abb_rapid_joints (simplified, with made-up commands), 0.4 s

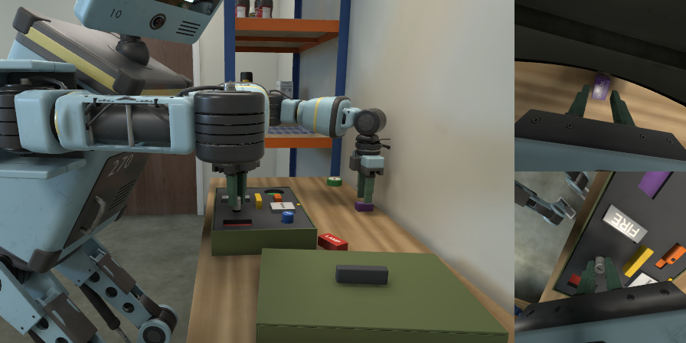R joints 121 13 -90 117 91 -90 -43, 360 7 80, 0 0 -100, 55 83 0, 17. L joints 119 17 -93 45 91 -86 40, 686 211 41, 0 0 -100, 21 -98 0, 38. Torso joints 354. Base. Camera 499 -786 341, -11 97 -23, 99 12 1
T_ROB_R: MoveAbsJ [121.1,13.2,-89.5,116.9,90.6,-90.3,-42.6], v10, fine, tool0;
T_ROB_R: g_MoveTo 17.3;
T_ROB_L: MoveAbsJ [118.5,17.5,-92.7,44.7,90.6,-85.9,39.6], v10, fine, tool0;
T_ROB_L: g_MoveTo 38.2;
Set_torso [353.6];
Set_base [0.0,0.0,0.0];

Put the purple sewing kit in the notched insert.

T_ROB_R: MoveAbsJ [120.1,13.2,-90.5,116.9,89.2,-89.6,-42.7], v30, fine, tool0;
T_ROB_R: g_MoveTo 15.4;
T_ROB_L: MoveAbsJ [116.9,17.2,-92.5,43.8,90.0,-84.6,39.4], v50, fine, tool0;
Set_base [0.2,-0.2,0.0];
